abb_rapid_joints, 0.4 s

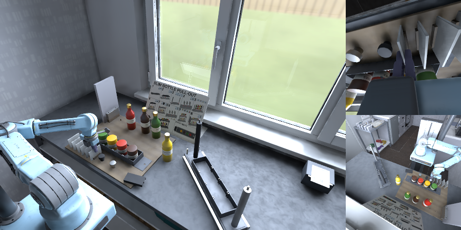R joints -91 90 -82 128 63 101 112, 371 245 66, 0 0 -100, 0 100 0, 4. Torso joints 587. Base. Camera -80 -539 886, 69 43 -58, 54 -84 1
MoveAbsJ [-91.2,89.6,-82.5,127.6,63.0,100.9,112.0], vmax, fine, tool0;
g_MoveTo 3.5;
Set_torso [586.7];
Set_base [0.0,0.0,0.0];

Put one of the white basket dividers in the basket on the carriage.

MoveAbsJ [-91.3,89.2,-83.3,127.8,61.8,101.3,111.8], vmax, fine, tool0;
g_MoveTo 0.0;
Set_torso [585.3];
